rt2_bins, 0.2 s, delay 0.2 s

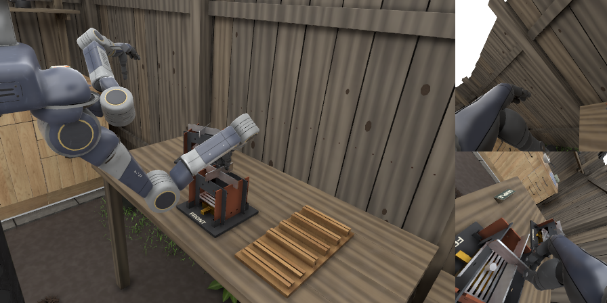R 584 -177 183, 32 5 -95, 2 100 6, 0, tips 15 40 124, 24 52 126, 7 53 124, -10 43 56, -22 41 51. L 521 338 449, 47 27 -84, -73 -43 -54, 96, tips 15 12 123, 21 -106 124, 4 -106 125, -13 -107 122, -28 -104 102. Base. Camera -112 -864 695, 65 63 -42, 72 -69 6

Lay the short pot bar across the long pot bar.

0 128 128 125 128 128 128 254 128 128 128 128 128 128 128 128 128 128 128 128 128 128 128 128 128 128 128 128 128 0 128 128 128 128 128 128 128 128 128 128 128 128 128 128 128 128 128 128
